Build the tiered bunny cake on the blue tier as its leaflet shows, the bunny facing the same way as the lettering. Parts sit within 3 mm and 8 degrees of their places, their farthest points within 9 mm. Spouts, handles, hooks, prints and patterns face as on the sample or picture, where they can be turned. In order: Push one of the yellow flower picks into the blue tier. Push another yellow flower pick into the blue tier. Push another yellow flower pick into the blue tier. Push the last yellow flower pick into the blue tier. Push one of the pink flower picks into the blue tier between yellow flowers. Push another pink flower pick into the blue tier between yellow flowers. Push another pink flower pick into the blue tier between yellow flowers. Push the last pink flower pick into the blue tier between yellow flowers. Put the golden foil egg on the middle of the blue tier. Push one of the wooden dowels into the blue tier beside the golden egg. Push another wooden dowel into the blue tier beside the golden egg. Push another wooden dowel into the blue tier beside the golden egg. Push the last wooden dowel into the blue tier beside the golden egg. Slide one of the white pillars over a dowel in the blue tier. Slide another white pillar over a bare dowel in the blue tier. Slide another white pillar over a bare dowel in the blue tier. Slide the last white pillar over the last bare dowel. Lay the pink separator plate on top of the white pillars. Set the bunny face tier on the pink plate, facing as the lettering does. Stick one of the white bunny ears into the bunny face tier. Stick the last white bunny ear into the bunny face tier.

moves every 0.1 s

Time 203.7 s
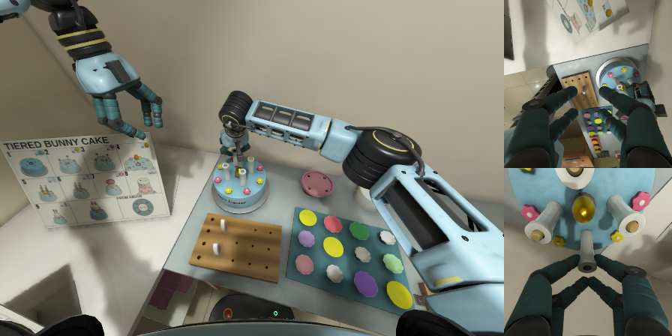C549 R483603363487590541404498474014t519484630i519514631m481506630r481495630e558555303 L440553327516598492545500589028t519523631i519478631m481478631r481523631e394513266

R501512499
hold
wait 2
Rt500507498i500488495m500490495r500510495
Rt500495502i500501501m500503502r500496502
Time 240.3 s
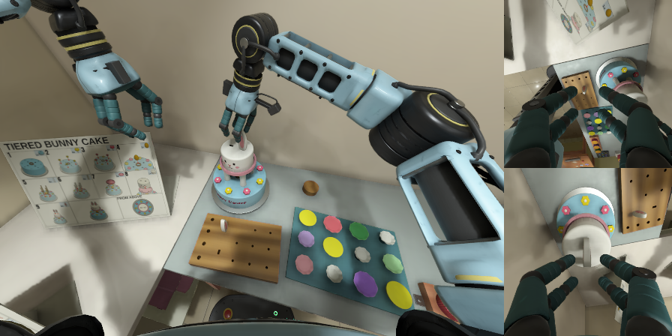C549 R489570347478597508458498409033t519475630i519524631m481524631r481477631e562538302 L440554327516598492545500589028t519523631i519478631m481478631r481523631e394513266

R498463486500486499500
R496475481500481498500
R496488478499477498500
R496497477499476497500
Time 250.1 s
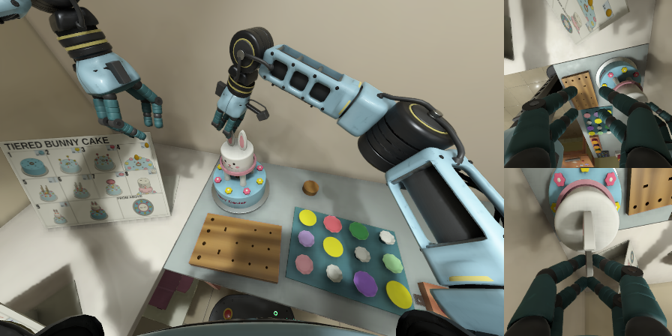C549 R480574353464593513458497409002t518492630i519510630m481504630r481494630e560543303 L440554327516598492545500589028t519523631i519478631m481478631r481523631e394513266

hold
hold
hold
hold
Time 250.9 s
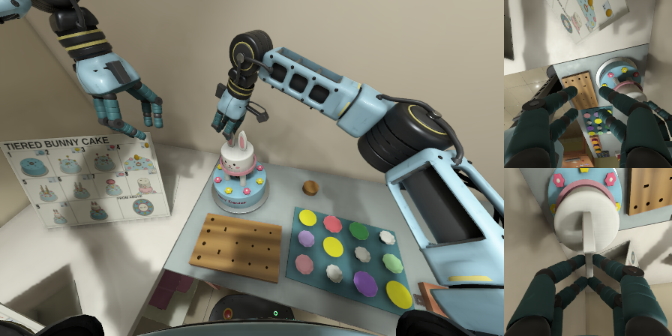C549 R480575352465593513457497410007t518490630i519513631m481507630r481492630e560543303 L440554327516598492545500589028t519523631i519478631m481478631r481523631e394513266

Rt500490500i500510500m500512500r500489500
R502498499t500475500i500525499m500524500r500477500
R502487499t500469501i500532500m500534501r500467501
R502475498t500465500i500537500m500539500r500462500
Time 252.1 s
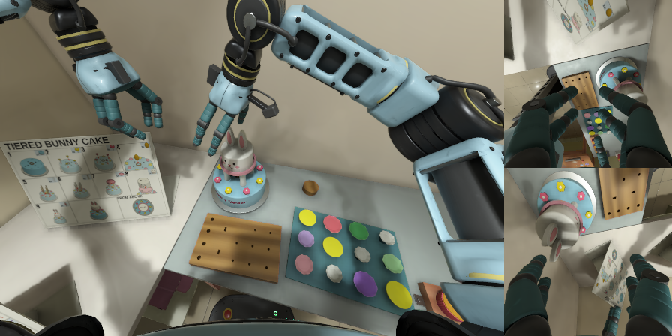C549 R482558329465592514458498409112t518434631i519566631m481566631r481434631e569536301 L440554327516598492545500589028t519523631i519478631m481478631r481523631e394513266

R503509475
hold
hold
hold
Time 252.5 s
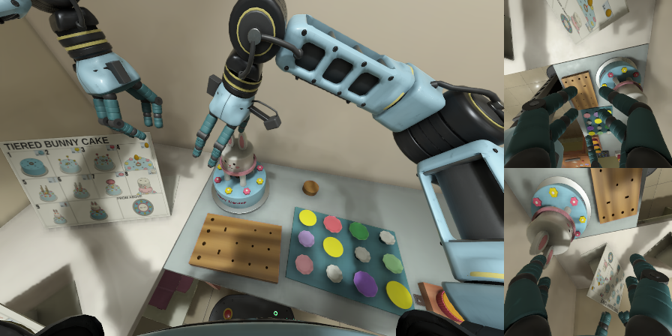C549 R482561325465593513458497409112t518434631i519566631m481566631r481434631e571537301 L440554327516598492545500589028t519523631i519478631m481478631r481523631e394513266

hold
hold
R505497489
R509495480
R514493467
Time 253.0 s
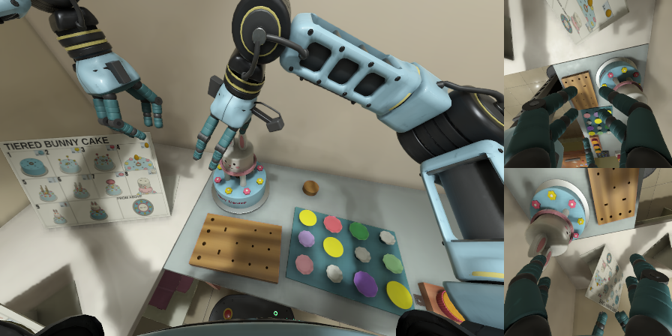C549 R484560322465593513458497409112t518434631i519566631m481566631r481434631e572537300 L440554327516598492545500589028t519523631i519478631m481478631r481523631e394513266

R518491459
R520491454
R520490454
R517492459
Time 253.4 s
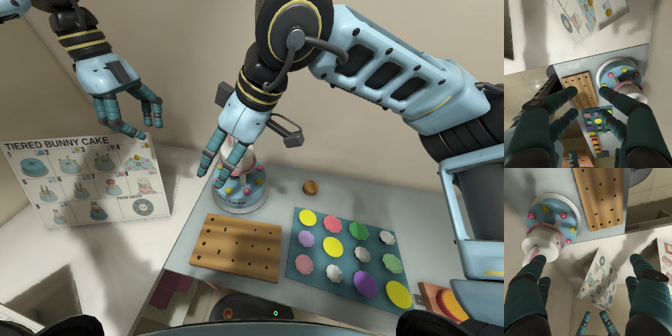C549 R488557310464592514458497409112t518434631i519566631m481566631r481434631e579535298 L440554327516598492545500589028t519523631i519478631m481478631r481523631e394513266

R514493467
R509496478499500500500
hold
hold
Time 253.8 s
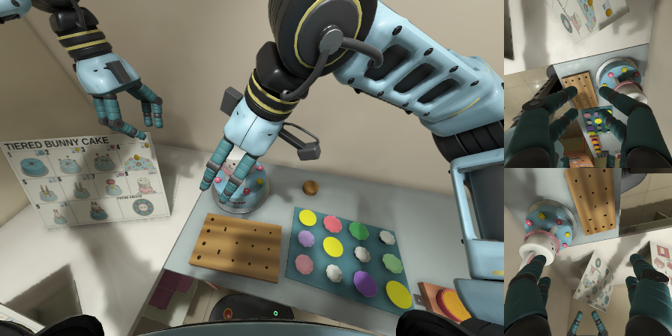C549 R492556302464592514458497409112t518434631i519566631m481566631r481434631e582534297 L440554327516598492545500589028t519523631i519478631m481478631r481523631e394513266

hold
hold
hold
hold
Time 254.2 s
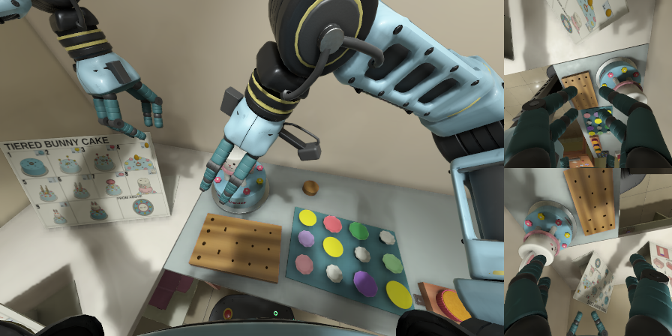C549 R492556302464593513458497409112t518434631i519566631m481566631r481434631e582534297 L440554327516598492545500589028t519523631i519478631m481478631r481523631e394513266

hold
hold
hold
hold
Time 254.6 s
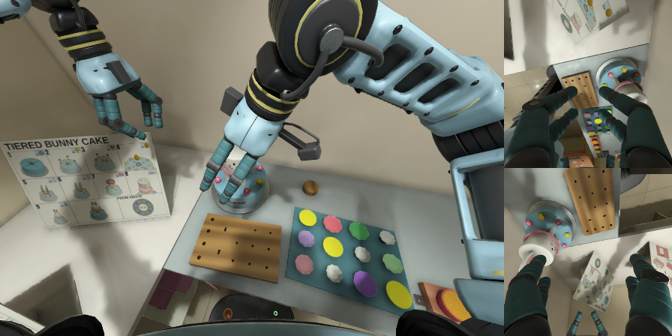C549 R492556302464593513458497409112t518434631i519566631m481566631r481434631e582534297 L440554327516598492545500589028t519523631i519478631m481478631r481523631e394513266

done
